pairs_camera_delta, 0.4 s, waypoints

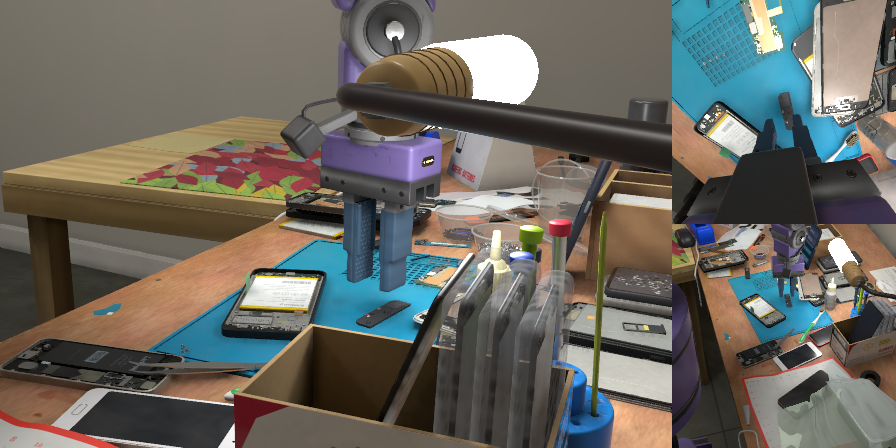R 36 42 742, -2 96 28, 79 19 -59, 26. Camera 294, 1 -96 -28

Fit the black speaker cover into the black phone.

position x=+5 y=+5 z=+0 rotation rx=+0.0 ry=-1.3 rz=-0.8
